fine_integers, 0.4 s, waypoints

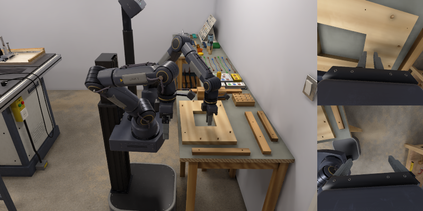R 206 -484 272, 0 0 -100, 0 -100 0, 110. L 409 -128 70, 0 0 -100, 20 -98 0, 20. Base. Camera 260 -1264 810, -9 86 -49, 100 10 -2
20578,-48424,27201,-31410,7,28,11000,40885,-12803,7013,31253,3106,67,2026,0,0,0

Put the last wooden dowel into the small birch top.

20561,-48434,27161,-31408,6,21,11000,48659,147,7159,31272,3110,97,2026,-1,2,0
